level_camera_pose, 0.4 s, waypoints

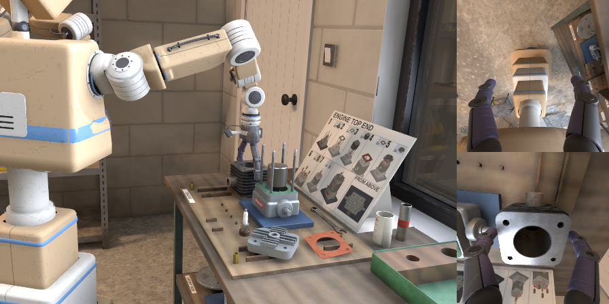R 80 431 1361, 0 100 -1, -36 0 93, 122, tips 0 -70 146, 0 69 146. L -439 316 1403, 0 100 0, 98 0 -19, 126, tips 0 75 146, 0 -74 147. Base. Camera 529, 1 27 96, 100 -4 0
R520608590500600499464500593122t500500500i500500500 L390579601500600500598500481126t500500500i500500500 B500500500

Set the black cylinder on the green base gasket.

R520611590500600500464500593123i500501500
